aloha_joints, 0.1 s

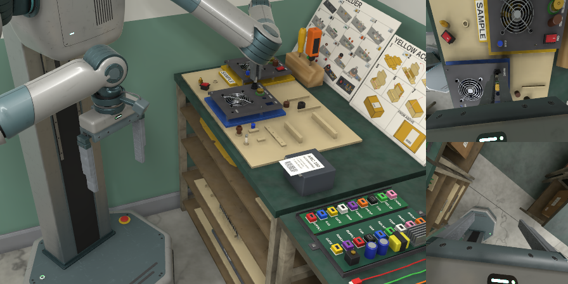R joints 67 49 -68 129 -100 102 -104, 467 -231 300, 0 0 -100, 0 -100 0, 128. L joints 58 16 112 109 -57 -90 -153, 212 659 102, 0 0 -100, 38 92 0, 11. Torso joints 839. Base. Camera 1230 -819 1027, -52 63 -57, 77 64 1
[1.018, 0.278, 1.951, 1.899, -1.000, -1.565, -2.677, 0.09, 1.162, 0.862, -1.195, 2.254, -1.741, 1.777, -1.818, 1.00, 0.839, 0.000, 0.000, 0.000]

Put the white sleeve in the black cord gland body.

[1.006, 0.282, 1.960, 1.884, -0.988, -1.556, -2.672, 0.06, 1.162, 0.862, -1.195, 2.253, -1.742, 1.778, -1.818, 1.00, 0.840, 0.000, 0.000, 0.000]
